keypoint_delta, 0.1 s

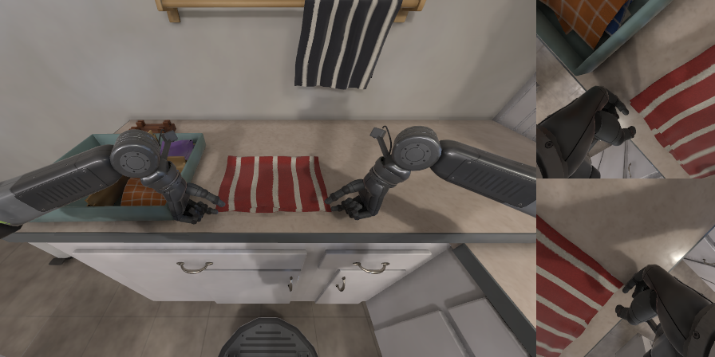R 177 389 301, -81 58 0, 58 81 4, 15, tips 15 26 124, 15 68 125, 7 43 75, -10 40 66, -22 39 59. L -140 389 292, 82 58 5, 58 -82 -2, 14, tips 15 -26 125, 15 -67 126, 7 -44 75, -10 -40 66, -22 -39 59. Base. Head 0 42. Camera 433, 0 69 72, 100 0 0

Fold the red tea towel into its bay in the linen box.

R498485493505510500514514500t500499500i500501500m500500500r500500500l500500500 L504485494495511498486515498t500501500i500498500m500500500r500500500l501500499 B500500500
